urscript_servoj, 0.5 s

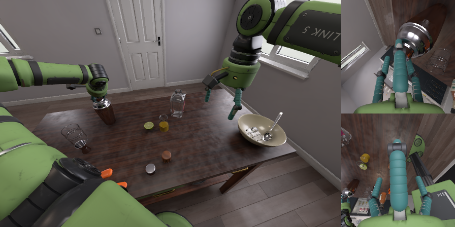R joints 121 2 -96 67 -59 98 -114, 466 43 305, 0 0 -100, 0 -100 0, 102. L joints 12 117 -28 109 64 -72 11, 364 648 201, 13 69 -71, -14 -70 -70, 47. Torso joints 790. Camera 122 43 545, 63 38 -68, 51 -86 0
servoj([2.1194, 0.0395, -1.6799, 1.1764, -1.0315, 1.7042, -1.9982]) # right
rq_move(0) # right
servoj([0.2102, 2.0355, -0.4856, 1.9016, 1.1190, -1.2609, 0.1910]) # left
rq_move(137) # left
set_torso([0.790])

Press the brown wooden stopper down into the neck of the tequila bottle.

servoj([0.2184, 2.0468, -0.4794, 1.9104, 1.1332, -1.2700, 0.1863]) # left
rq_move(64) # left
